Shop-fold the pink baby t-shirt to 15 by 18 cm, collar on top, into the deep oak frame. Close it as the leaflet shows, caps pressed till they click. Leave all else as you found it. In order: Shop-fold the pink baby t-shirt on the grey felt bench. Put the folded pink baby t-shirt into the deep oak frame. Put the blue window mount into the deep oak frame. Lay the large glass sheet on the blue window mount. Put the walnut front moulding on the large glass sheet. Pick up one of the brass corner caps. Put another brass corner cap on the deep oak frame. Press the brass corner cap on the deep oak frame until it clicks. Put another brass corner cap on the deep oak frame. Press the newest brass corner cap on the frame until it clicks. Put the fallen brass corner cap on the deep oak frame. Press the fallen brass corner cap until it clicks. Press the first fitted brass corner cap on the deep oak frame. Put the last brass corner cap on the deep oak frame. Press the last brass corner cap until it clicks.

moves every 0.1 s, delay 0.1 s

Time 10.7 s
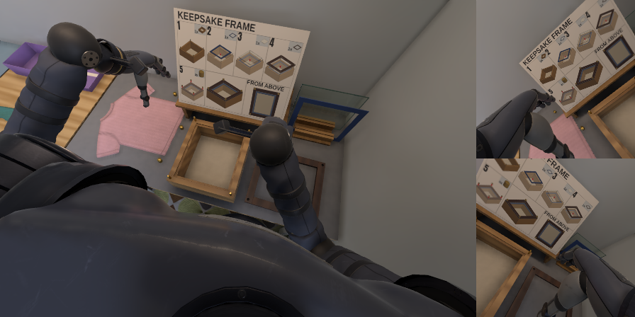C567 R520622312500600500534500594096t515488623i521606624m504606625r487607622l472604602e548627240 L441607350500600500466500406096t515512623i521394624m504394625r487393622l472396602e384594275 E520567

hold
E491497
E467489
E434478
E401467
E377459
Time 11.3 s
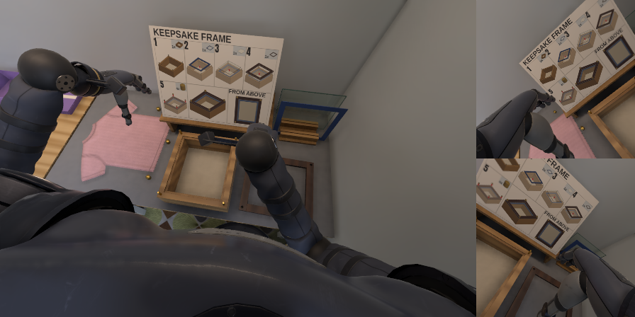C564 R507623313500600500518500598096t515488623i521606624m504606625r487607622l472604602e546628247 L423608338500600500482500402096t515512623i521394624m504394625r487393622l472396602e379595254 E510563

E366455
E369457
E387463
E418473
hold
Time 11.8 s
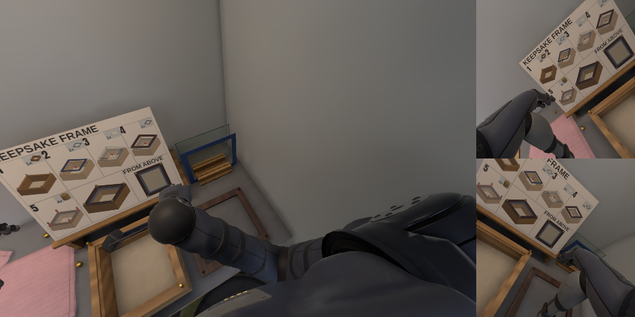C551 R456627296500600500453500588096t515488623i521606624m504606625r487607622l472604602e527632268 L374613264500600500547500412096t515512623i521394624m504394625r487393622l472396602e391600171 E472551

hold
hold
hold
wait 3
E503500
E518500
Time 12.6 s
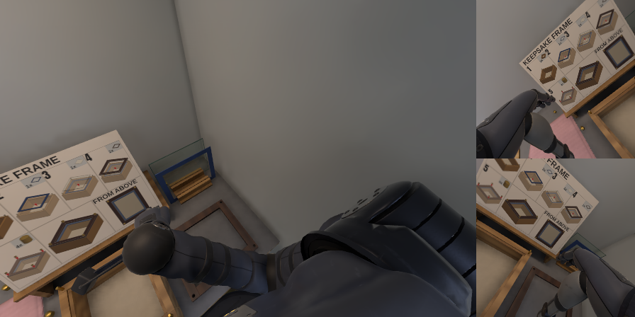C549 R449628290500600500444500583096t515488623i521606624m504606625r487607622l472604602e523633271 L371613249500600500556500417096t515512623i521394624m504394625r487393622l472396602e398600158 E466549

E542500
E572500
E601500
E626500
E647500
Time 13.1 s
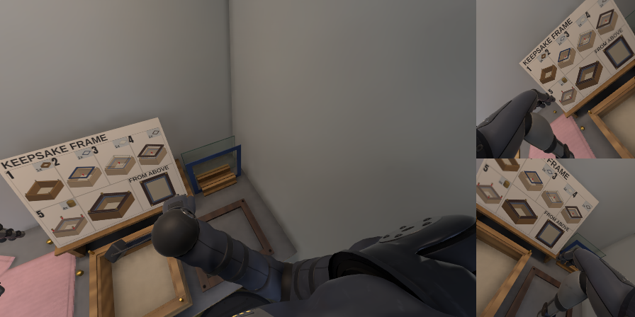C549 R466628302500600500467500594096t515488623i521606624m504606625r487607622l472604602e533633264 L381613281500600500534500406096t515512623i521394624m504394625r487393622l472396602e384600187 E480549

E661500
E668500
E667500
E659500
E644500
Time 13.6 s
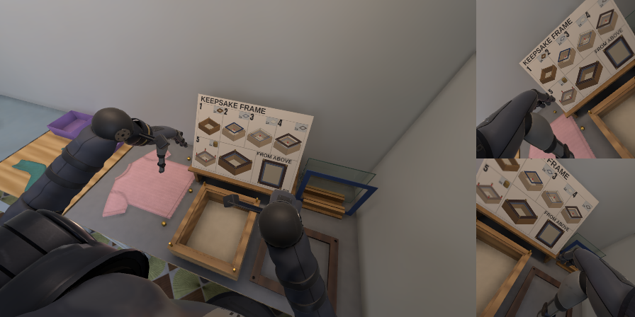C549 R532628303500600500548500588096t515488623i521606624m504606625r487607622l472604602e548633228 L461613353500600500452500412096t515512623i521394624m504394625r487393622l472396602e392600288 E529549

E623500
E597500
E567500
hold
hold
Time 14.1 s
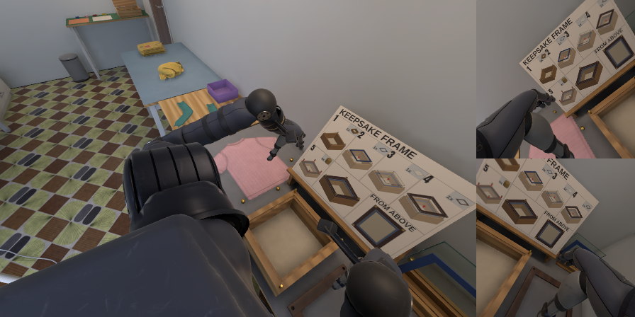C549 R571628269500600500591500541096t515488623i521606624m504606625r487607622l472604602e538633200 L543613353500600500409500459096t515512623i521394624m504394625r487393622l472396602e449600341 E566549

hold
hold
hold
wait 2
L502504496500501500500
L503508491500503500500
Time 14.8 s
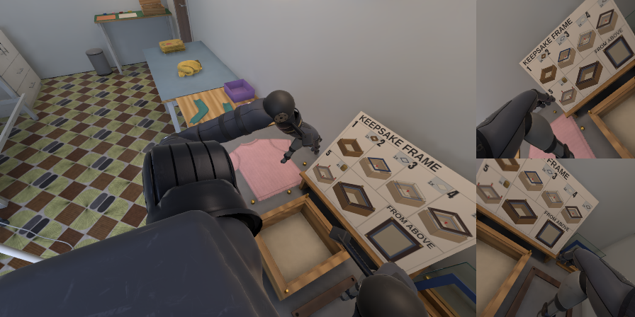C549 R573628265500600500593500536096t515488623i521606624m504606625r487607622l472604602e537633198 L550613350500600500407500464096t515512623i521394624m504394625r487393622l472396602e456600344 E569549

L505512485500505500500
L507516482500506500500
L509520478500508500500
L509522476500509500500
L509522475500509500500
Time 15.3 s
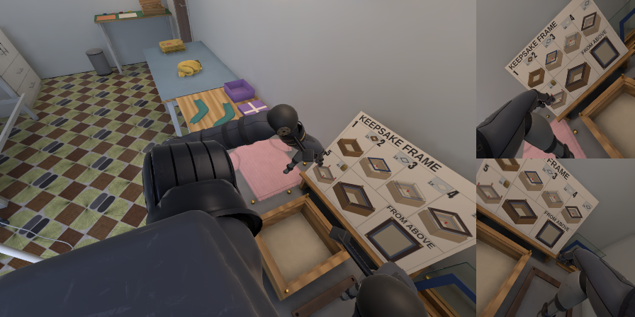C549 R573628265500600500593500536096t515488623i521606624m504606625r487607622l472604602e537633198 L553621342500600500404500473096t515512623i521394624m504394625r487393622l472396602e456603343 E569549

L509521476500508499500
L508518480500507499500
L506514484500506500500
L505510489500504500500
L503507492
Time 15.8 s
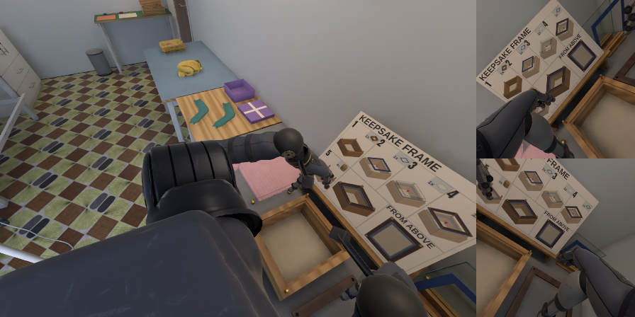C549 R573628265500600500593500536096t515488623i521606624m504606625r487607622l472604602e537633198 L558631331500600500401500487096t515512623i521394624m504394625r487393622l472396602e458607340 E569549

L501504496500501500500
hold
hold
hold
Le502508493
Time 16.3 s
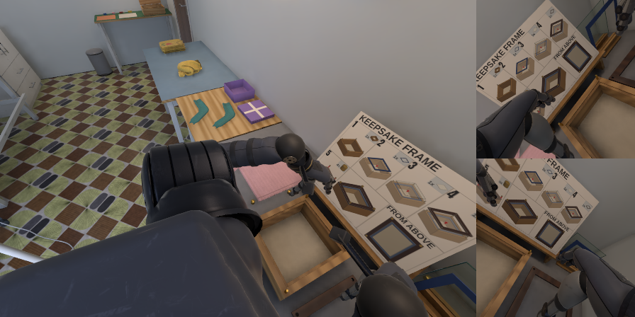C549 R573628265500600500593500536096t515488623i521606624m504606625r487607622l472604602e537633198 L558633329500600500401500489096t515512623i521394624m504394625r487393622l472396602e459608339 E569549

Le505519482
Le508526474
Le511527471
Le513526470
Le515525470
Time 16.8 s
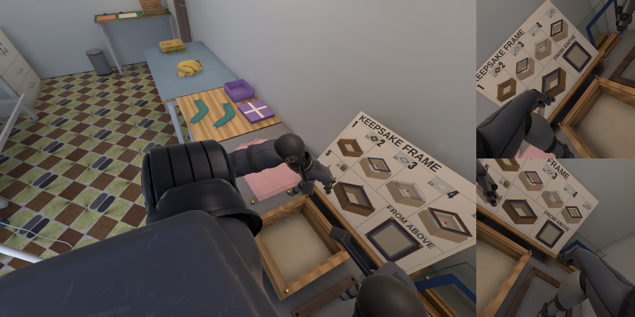C549 R573628265500600500593500536096t515488623i521606624m504606625r487607622l472604602e537633198 L558633329500600500401500489096t515512623i521394624m504394625r487393622l472396602e462618329 E569549

Le517523469
L500499500500500500500e516518473
Le509509485
L500500499
hold
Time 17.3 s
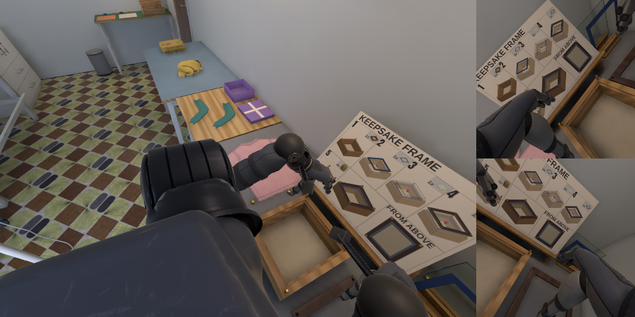C549 R573628265500600500593500536096t515488623i521606624m504606625r487607622l472604602e536633198 L558633329500600500401500489096t515512623i521394624m504394625r487393622l472396602e469628316 E569549

hold
hold
hold
Re513499496
Re524497493
Re521497494
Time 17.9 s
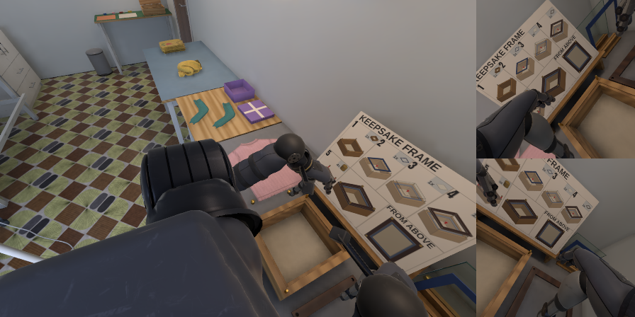C549 R573628265500600500593500536096t515488623i521606624m504606625r487607622l472604602e539633197 L558633328500600500401500489096t515512623i521394624m504394625r487393622l472396602e469628316 E569549

hold
L500500500
hold
hold
hold
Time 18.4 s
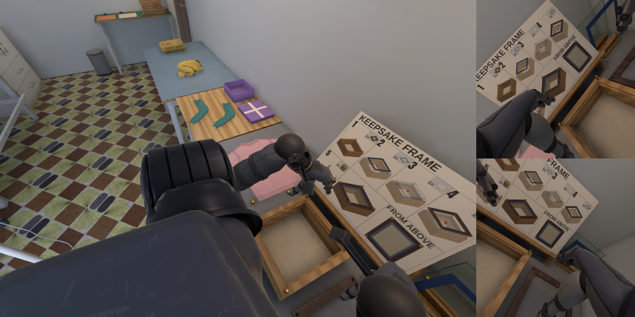C549 R573628265500600500593500536096t515488623i521606624m504606625r487607622l472604602e544632196 L559633328500600500401500489096t515512623i521394624m504394625r487393622l472396602e469628316 E569549

hold
B500500504
B500500510
B500500518
B500500524
L499500501 B500500530
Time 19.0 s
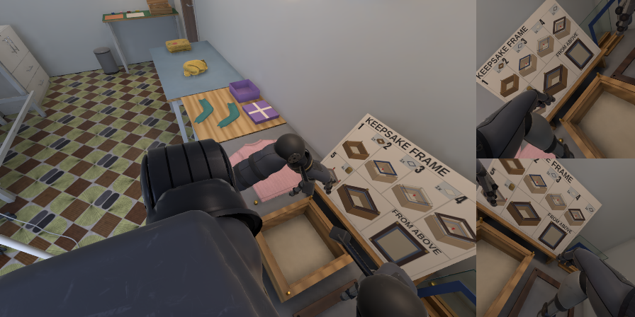C549 R573628265500600500593500536096t515488623i521606624m504606625r487607622l472604602e544632195 L558633328500600500401500489096t515512623i521394624m504394625r487393622l472396602e470628316 E569549

B500500536
B500500542
B500500547
B500500553
R499500501 L499500500 B500500558
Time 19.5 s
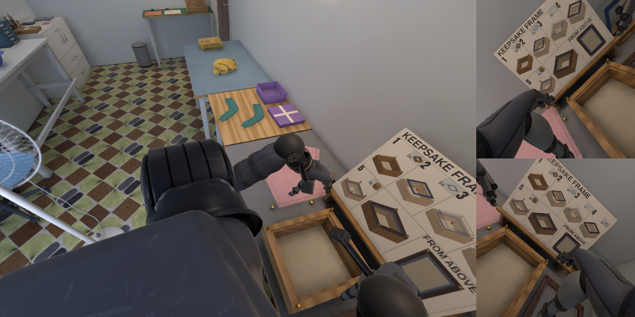C549 R573628265500600500593500536096t515488623i521606624m504606625r487607622l472604602e543632195 L558633329500600500401500489096t515512623i521394624m504394625r487393622l472396602e471628316 E569549

B500500562
B500500566
B500500571
B500500574
B500500577
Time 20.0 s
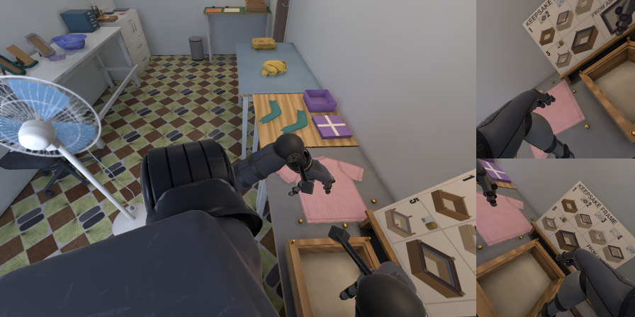C549 R572628265500600500593500536096t515488623i521606624m504606625r487607622l472604602e543632194 L558633329500600500401500489096t515512623i521394624m504394625r487393622l472396602e471628316 E569549

B500500580
B500500582
B500500584
B500500585
B500500586
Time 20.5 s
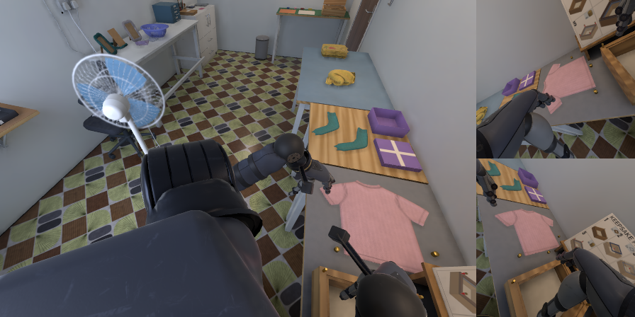C549 R573628265500600500593500536096t515488623i521606624m504606625r487607622l472604602e543632194 L558633329500600500401500489096t515512623i521394624m504394625r487393622l472396602e472628316 E569549

B500500586
L499500500 B500500586
B500500585
B500500584
B500500582
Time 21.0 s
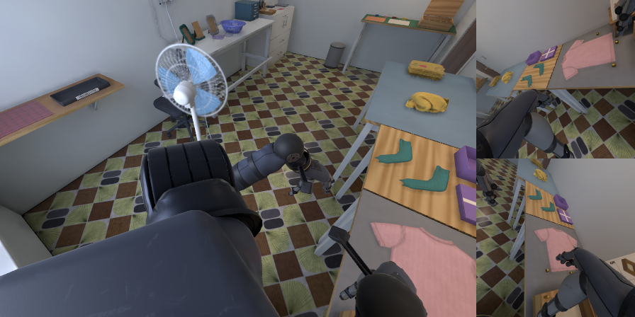C549 R573628265500600500593500536096t515488623i521606624m504606625r487607622l472604602e543632194 L558633329500600500401500489096t515512623i521394624m504394625r487393622l472396602e471628316 E569549

B500500580
B500500577
B500500574
B500500570
B500500566
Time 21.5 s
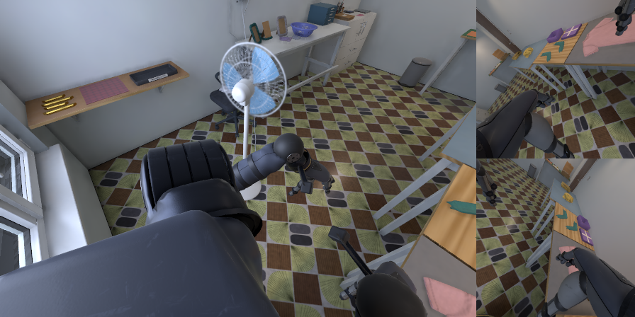C549 R573628265500600500593500536096t515488623i521606624m504606625r487607622l472604602e543632194 L558633329500600500401500489096t515512623i521394624m504394625r487393622l472396602e471628316 E569549

L501499499 B500500561
B500500556
B500500551
B500500546
B500500541
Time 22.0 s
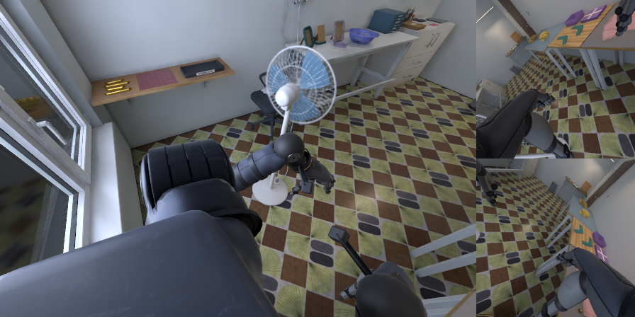C549 R573628265500600500593500536096t515488623i521606624m504606625r487607622l472604602e543632195 L558633329500600500401500489096t515512623i521394624m504394625r487393622l472396602e470628316 E569549

B500500535
R501500499 B500500529
L501500499 B500500522
B500500516
R500500499 B500500509
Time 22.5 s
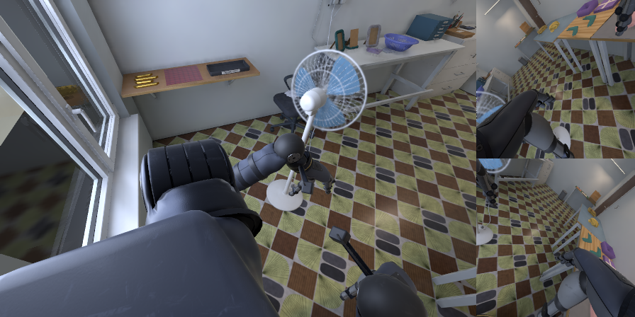C549 R573628265500600500593500536096t515488623i521606624m504606625r487607622l472604602e544632195 L558633328500600500401500489096t515512623i521394624m504394625r487393622l472396602e470628316 E569549

L501500500 B501500503
B505500500
B512500499
B521500500
B529500500
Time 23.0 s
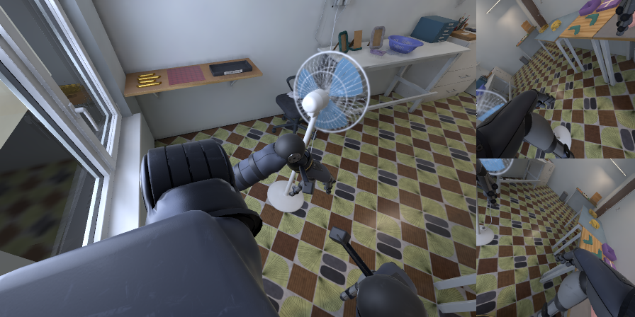C549 R573628265500600500593500536096t515488623i521606624m504606625r487607622l472604602e544632196 L559633329500600500401500489096t515512623i521394624m504394625r487393622l472396602e469628316 E569549

B536500500
B543500500
R501500500 B550500500
B555500501
B560500501
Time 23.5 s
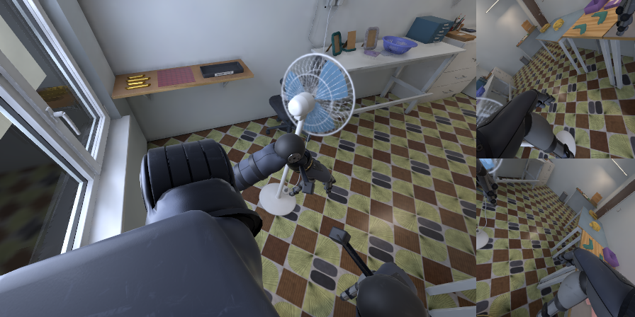C549 R573628265500600500593500536096t515488623i521606624m504606625r487607622l472604602e542632195 L559633329500600500401500489096t515512623i521394624m504394625r487393622l472396602e467628315 E569549

B564500501
B568500501
B570500501
B571500500
B572500500
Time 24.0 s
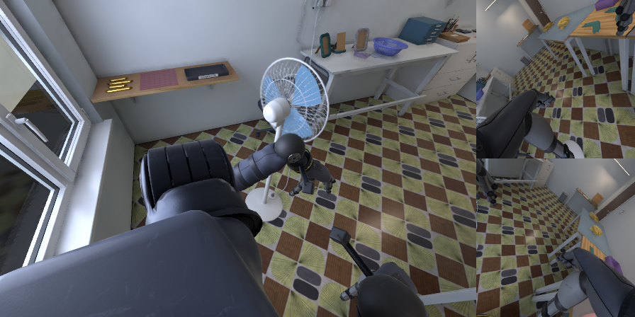C549 R573628265500600500593500536096t515488623i521606624m504606625r487607622l472604602e540632194 L559633329500600500401500489096t515512623i521394624m504394625r487393622l472396602e466628314 E569549

B572500501
B570500501
B568500501
B565500501
B560500501
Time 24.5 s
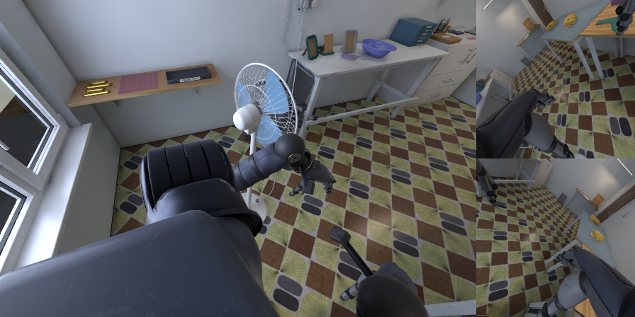C549 R573628265500600500593500536096t515488623i521606624m504606625r487607622l472604602e540632194 L558633329500600500401500489096t515512623i521394624m504394625r487393622l472396602e466628314 E569549

B555500500
B550500500
B544500500
B537500501
B530500501
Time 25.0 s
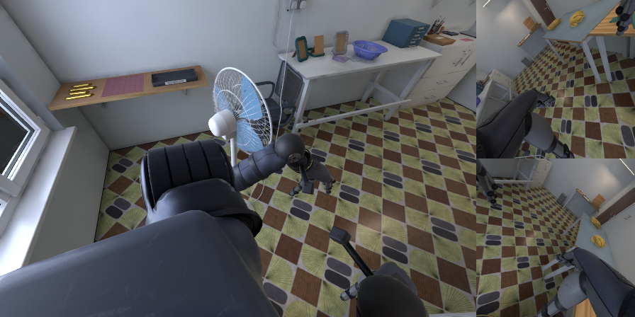C549 R573628265500600500593500536096t515488623i521606624m504606625r487607622l472604602e541632195 L558633329500600500401500489096t515512623i521394624m504394625r487393622l472396602e467628315 E569549

B522500500
B514500500
B506500500
B501500497
L498499499 B500500491
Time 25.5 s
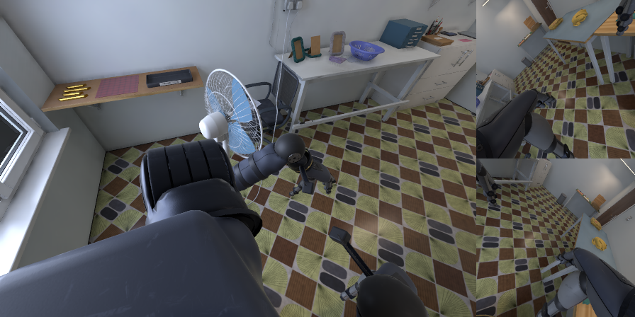C549 R573628265500600500593500536096t515488623i521606624m504606625r487607622l472604602e543632195 L558633329500600500401500489096t515512623i521394624m504394625r487393622l472396602e469628316 E569549

B500500484
B500500477
B500500470
L501500499 B500500464
B500500458
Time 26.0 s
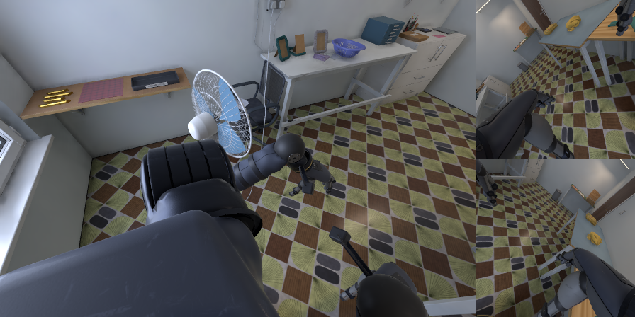C549 R573628265500600500593500536096t515488623i521606624m504606625r487607622l472604602e544632196 L558633328500600500401500489096t515512623i521394624m504394625r487393622l472396602e468628315 E569549

R500499499 B500500452
B500500447
R501500499 B500500442
B500500437
B500500432
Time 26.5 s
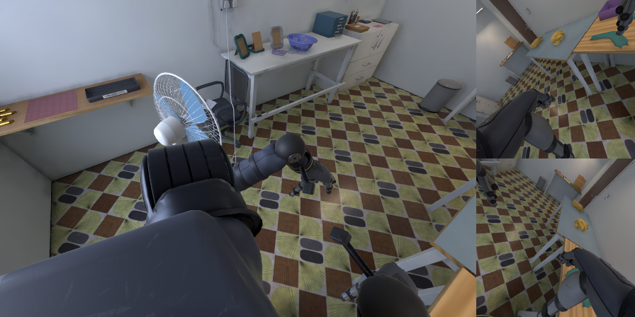C549 R573628265500600500593500536096t515488623i521606624m504606625r487607622l472604602e545632197 L559633328500600500401500489096t515512623i521394624m504394625r487393622l472396602e467628315 E569549

B500500428
L501500499 B500500425
B500500422
B500500420
B500500417
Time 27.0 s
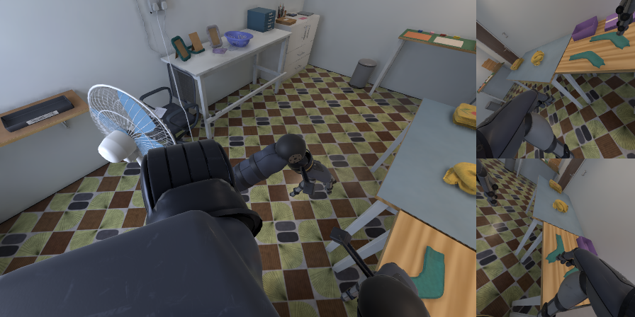C549 R573628265500600500593500536096t515488623i521606624m504606625r487607622l472604602e545632197 L559633328500600500401500489096t515512623i521394624m504394625r487393622l472396602e467628315 E569549

B500500416
R500500499 B500500415
B500500414
B500500414
B500500415
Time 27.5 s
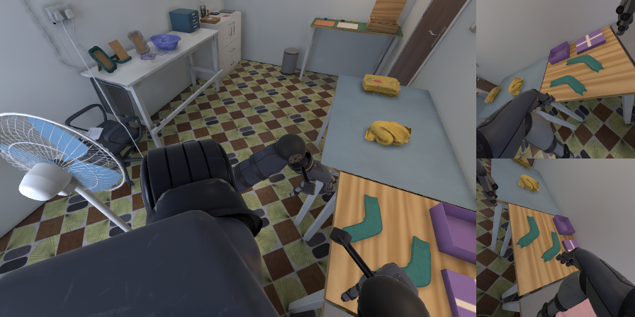C549 R573628265500600500593500536096t515488623i521606624m504606625r487607622l472604602e545632197 L559633328500600500401500489096t515512623i521394624m504394625r487393622l472396602e467628315 E569549

B500500417
B500500418
B500500420
B500500423
B500500427
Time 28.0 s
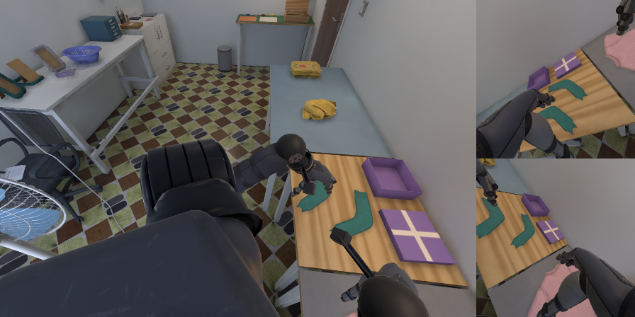C549 R573628265500600500593500536096t515488623i521606624m504606625r487607622l472604602e545632197 L559633328500600500401500489096t515512623i521394624m504394625r487393622l472396602e467628315 E569549

B500500431
B500500436
B500500441
L499499500 B500500445
R499500501 B500500450
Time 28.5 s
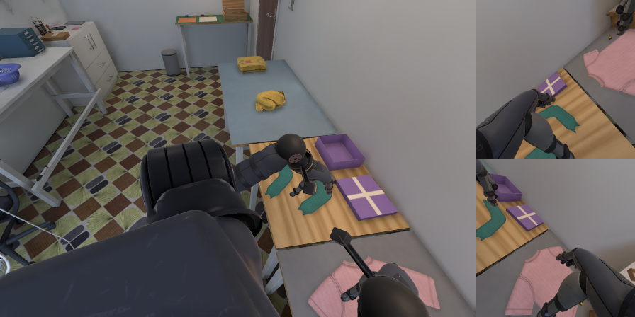C549 R573628265500600500593500536096t515488623i521606624m504606625r487607622l472604602e544632196 L559633328500600500401500489096t515512623i521394624m504394625r487393622l472396602e468628315 E569549

B500500456
B500500463
B500500469
L499500501 B500500476
B500500482
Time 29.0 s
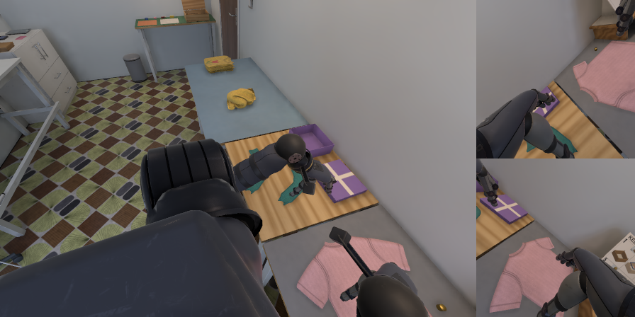C549 R573628265500600500593500536096t515488623i521606624m504606625r487607622l472604602e544632196 L559633328500600500401500489096t515512623i521394624m504394625r487393622l472396602e469628316 E569549

B500500489
L499500500
hold
hold
hold
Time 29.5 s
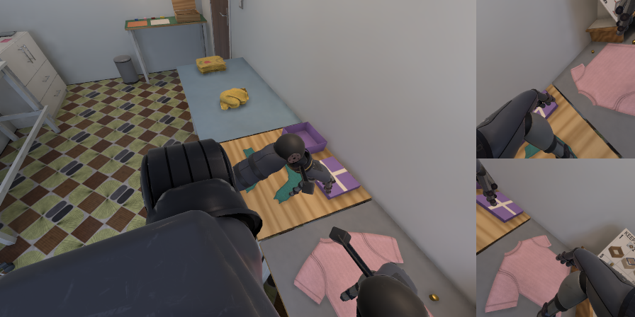C549 R573628265500600500593500536096t515488623i521606624m504606625r487607622l472604602e544632195 L558633329500600500401500489096t515512623i521394624m504394625r487393622l472396602e469628316 E569549

R500500500
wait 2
E493502
E473507
E442514
E409523
E380530
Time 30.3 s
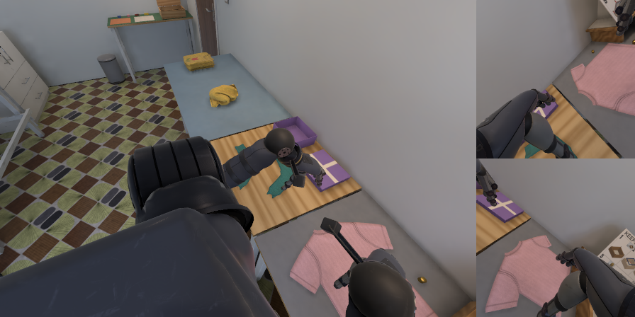C551 R569628272500600500589500545096t515488623i521606624m504606625r487607622l472604602e547632200 L549633334500600500402500480096t515512623i521394624m504394625r487393622l472396602e461627313 E563550

E360535
E351537
E354536
E370533
E395526
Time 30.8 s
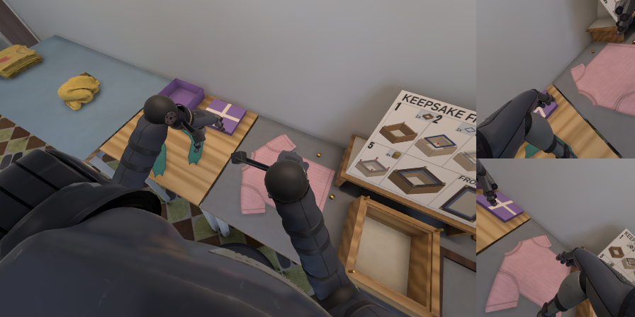C561 R524624309500600500538500592096t515488623i521606624m504606625r487607622l472604602e554628240 L468629342500600500439500421096t515512623i521394624m504394625r487393622l472396602e416624268 E522560

E429518
hold
hold
hold
hold
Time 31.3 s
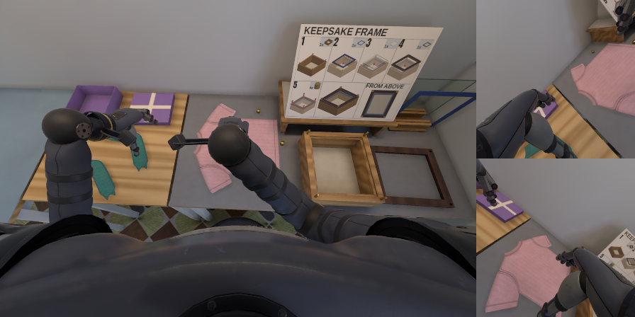C566 R493622313500600500501500600096t515488623i521606624m504606625r487607622l472604602e547626261 L429627323500600500474500404096t515512623i521394624m504394625r487393622l472396602e408622235 E500566

hold
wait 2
R504501500500499500500t500508501i500492501m500492500r500492500l500494503e507500502 L504502498t500492501i500508501m500508500r500509500l500506503
R509503501500498500500t500512501i500488501m500488500r500488500l500491505e516500505 L508504496t500489501i500512501m500512500r500512500l500509505
R515505501500497500500t500512501i500487501m500488500r500488500e524500506 L513506494t500488501i500513501m500512500r500512500
R519507502500496500500t500512500i500489500m500488500r500488500l501494503e527501502 L517507493500499500500t500488500i500511500m500512500r500512500l501506503
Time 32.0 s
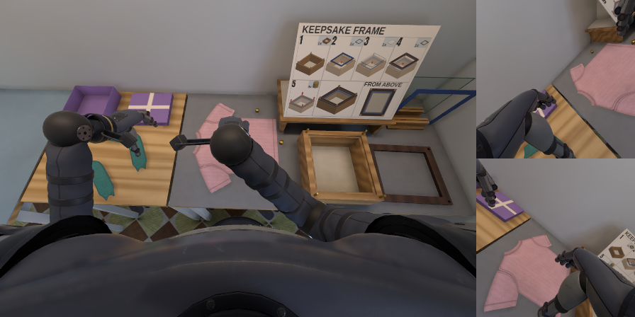C566 R494623313500600500499500600088t515495624i521598626m504599625r488599622l472599605e551626262 L430628322500600500474500403089t515505624i521402626m504401625r488401622l472401605e409622234 E500566

R522508502500496500500t500512500i500489500m500488500r500488500l501491503e528502496 L520509491t500488500i500511500m500512500r500512500l501509503
R523509502500495500500t500512500i500489500m500488500r500488500l501490502 L521510490500499500500t500488500i500511500m500512500r500512500l501510502
R524509502500495500500t500512500i500489500m500488500r500488500l500489501 L521511489t500488500i500511500m500512500r500512500l500511501
R525509502500495500500t500511500i500488500m500488500r500488500l500488500 L522511490500499500500t500498500i500501500m500501500r500505500l500507500
R525509502500495500500t500510500i500495500m500490500r500493500l500488500e526500484 L522511490t501488499i500506499m500503499r500505500l500507500
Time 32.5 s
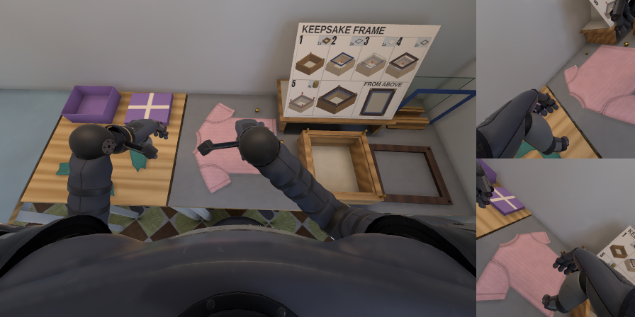C566 R506627315500600500490500600052t515513624i521580626m504581625r488581622l473585609e565627260 L440633317500600500476500403053t515487624i521420626m504419625r488419622l473415609e415624228 E500566

R524510502500495500500t500502500i500494500m500495500r500495500l500495500e525499483 L522511490t500497500i500504500m500504500r500503500l500505500
R524509502500495500500t500502500m500497500r500497500l500496500 L522511489500499500500t500497500m500505500
R524509503500495500500i500498500m500499500 L522511489i500500501m500501500
R524509503500495500500t500508498i500496499m500497499 L522511490t500489498i500506499m500501499
R524510502500495501500t500502500i500498500m500499500 L522511490500499500500t499500500i500501500m499500500
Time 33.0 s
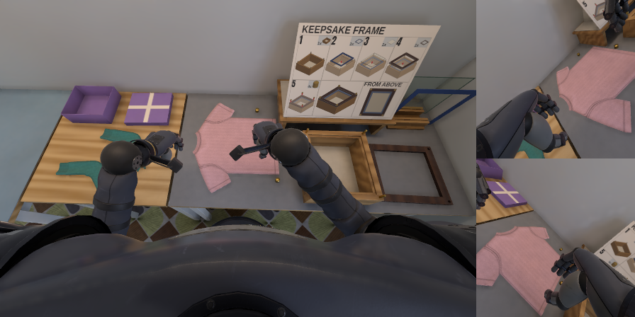C566 R519633316500600500481500598035t515521625i521571626m504571625r488571622l473573609e580626253 L452639312500600500477500403042t515481624i521425626m504424625r488425622l473423609e423626221 E500566

R522512502500495500500t500501500i500499500 L522510490t500501500m500502500e508499489
R519513502500496500500i500501500 L522511490e500498491
R514516501500497500500i500501500m500501500 L521511490500499500500i500499500e503498491
R510519501 L521512490e508499489
R506522500500499500500 L521512491e504498492
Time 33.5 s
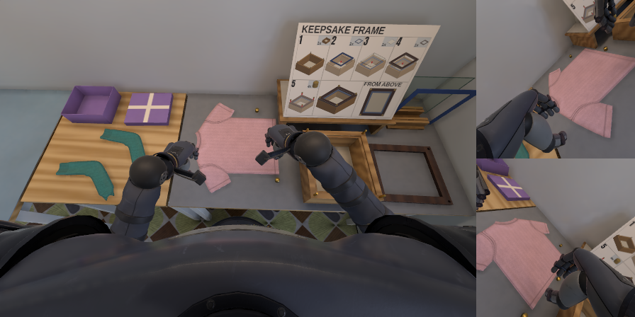C566 R529639317500600500473500596031t515524624i521570625m504570625r488571622l473573609e594621246 L464645306499600500479500402039t515480624i521426626m504426625r488425622l473423609e427625215 E500566

R503523500 L519514492e498498496
R501525500 L516516493e499499495
R500526500 L514519495500499499500e503499494
R500526500 L513520497e500499497
R500525500 L511522498e498499500
